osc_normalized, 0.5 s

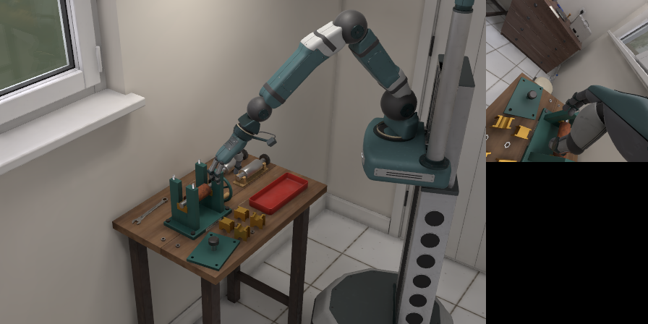R 562 296 219, 12 -19 -98, 68 73 -6, 57, tips 15 11 124, 24 82 126, 6 83 125. Base. Camera 168 1896 1266, 18 -84 -52, -98 -21 0

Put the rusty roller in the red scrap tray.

[0.172, -0.080, 0.003, 0.097, 0.278, -0.451, -0.19, 0.000, 0.000, 0.000, 0.000, 0.000, 0.000, 0.000, 0.000, 0.000, 0.000, 0.000, 0.000]
